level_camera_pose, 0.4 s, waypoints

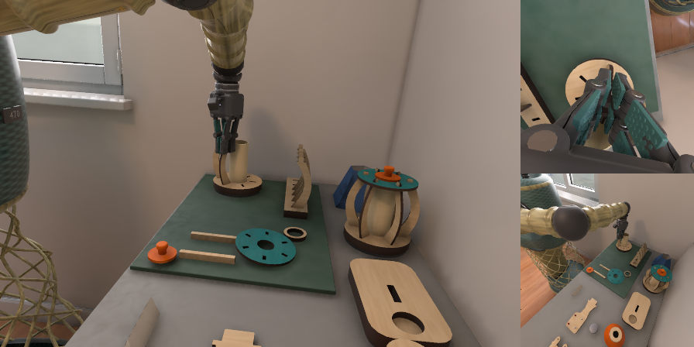R -82 237 902, 0 100 0, -78 0 63, 5. Camera 389, 2 32 95, 100 -7 0
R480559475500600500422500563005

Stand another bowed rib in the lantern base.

R480560475500600500422500563021
